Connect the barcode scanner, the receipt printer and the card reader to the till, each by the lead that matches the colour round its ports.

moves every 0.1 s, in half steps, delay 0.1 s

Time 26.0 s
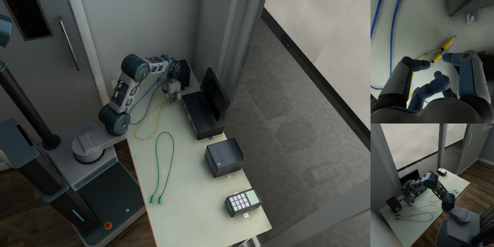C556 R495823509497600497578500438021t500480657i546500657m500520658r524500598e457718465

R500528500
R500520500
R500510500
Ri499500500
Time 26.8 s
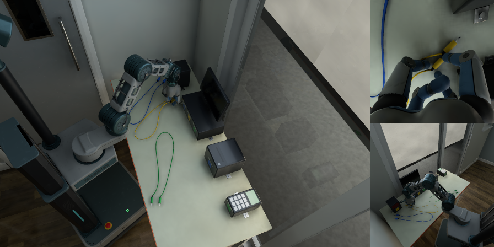C556 R495830509497600497578500438021t500480657i545500657m500520658r524500598e459721468

Rt500506499m500493497
Rt500508497i501500500m500493496
Rt500508497m500493496
Rt500508497i502500500m500493496
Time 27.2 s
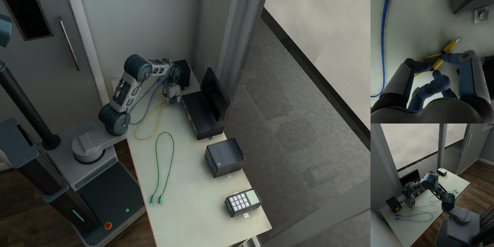C556 R495830509497600497578500438007t500487656i545500657m500513655r524500598e459721468

Rt500507498i501500500m500493496
Rt500507498
Rt500508497i499500500
hold
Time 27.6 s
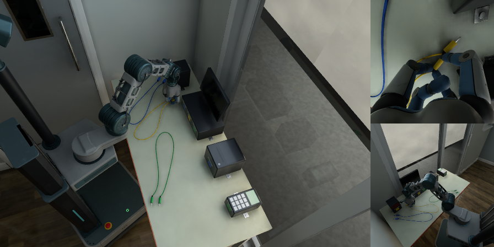C556 R495830509497600497578500438003t500491656i546500657m500512654r524500598e459721468

hold
R496482498m500491495
R489462495
R485452493
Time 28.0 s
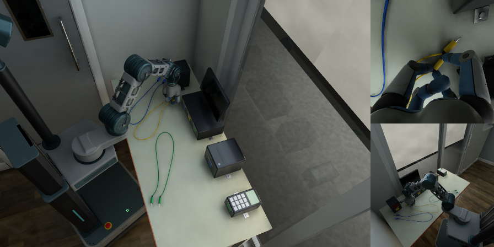C556 R495829509497600497578500438002t500492656i545500657m500513655r524500598e458720467

R486456495
R492472499
hold
R500500500500500500500
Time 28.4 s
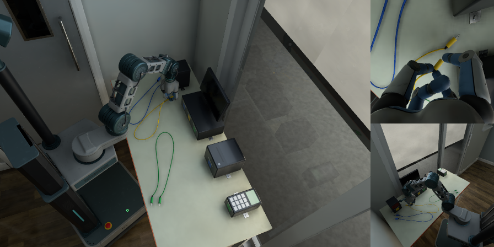C556 R492820508498600497578500438002t500492656i545500657m500513655r524500598e454716464

hold
hold
Ri488500500
hold
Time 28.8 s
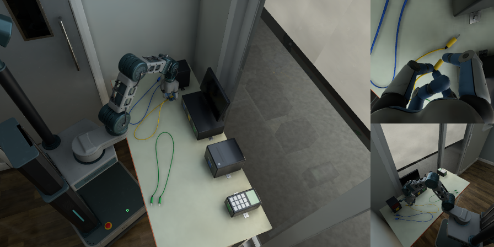C556 R492820508498600497578500438002t500492656i545500657m500513655r524500598e454716463

Ri487500501
Ri487500500
Ri486500499
Ri485500498
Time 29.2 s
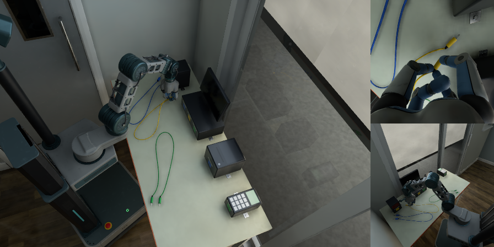C556 R492820508498600497578500438002t500492656i534500659m500513655r524500598e454716463

Ri484500496
hold
hold
hold
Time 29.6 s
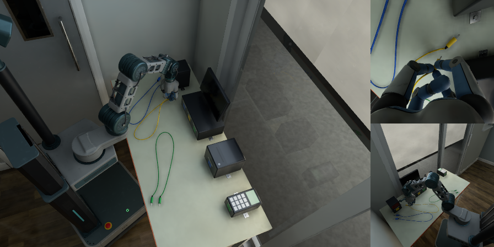C556 R492820508498600497578500438002t500492656i519500657m500513655r524500598e454716463

R485482491
R472468479502504496500
R477470452512516481500
R495484424523528468500
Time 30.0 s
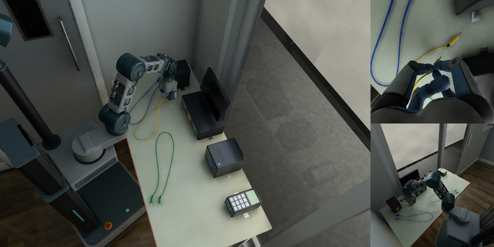C556 R489817506499600498578499437002t500492656i518500656m500513655r524500598e451713460

R512496409529534461500
R518504412528536459500
R514506432521528468500e462488435
R510506455514518479500e491496451
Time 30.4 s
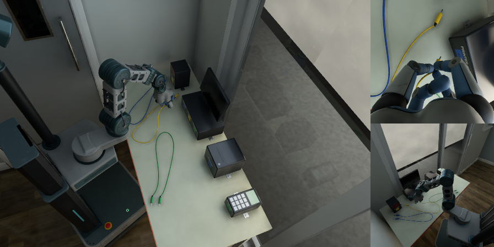C556 R491815489527595514560495420002t500493656i518500656m500513655r524500598e438705441

R511506467509514485500e518500454
R509504469509514485500e528502453
R507504467509512485500e522504458
R507506465510514483500e515506468
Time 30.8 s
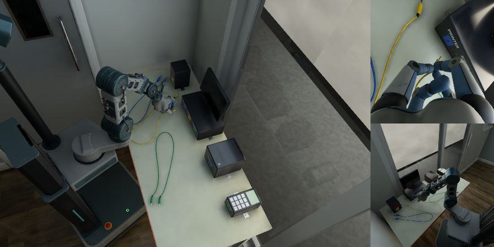C556 R494816481542589517549494413002t500493656i518500656m500513655r524500598e439704431

R512510461514518479500e510510479
R518512452520522474500e501516494
R524520458518520476500e501524512
R537532483511512485500
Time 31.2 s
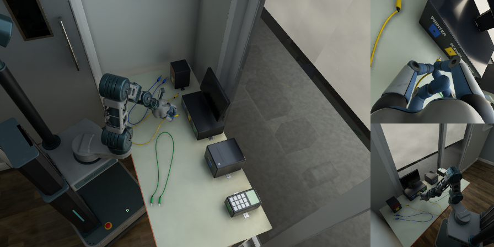C556 R497817472557579520536497407002t500493656i518500656m500513655r524500598e441707426

R544536502505504491500e523536536
R543526512
R531512511
R517502506500500500500
